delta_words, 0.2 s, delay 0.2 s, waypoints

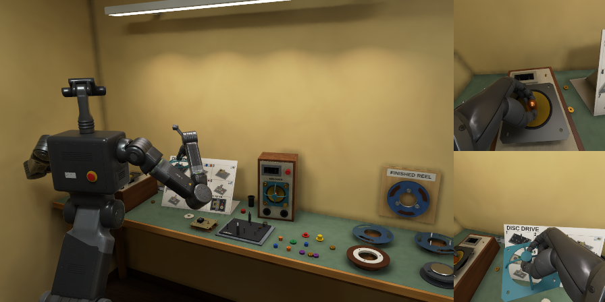R -262 523 1812, -57 77 30, 46 0 89, 12, tips 15 28 124, 15 66 125, 7 45 63, -10 43 56, -22 42 51. L -616 670 1954, 50 86 -7, -13 0 -99, 17, tips 15 -30 124, 24 -62 125, 6 -62 125, -10 -43 56, -22 -42 51. Base. Camera 836, -1 26 96, 100 2 0

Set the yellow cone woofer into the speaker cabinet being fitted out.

R right 0 tipaway 0 close 12t501511497i501489497r500500500l501499500 L down 3 ccw 1 close 15t503477492i498511497m499511495r500501501l500500500 B500500500
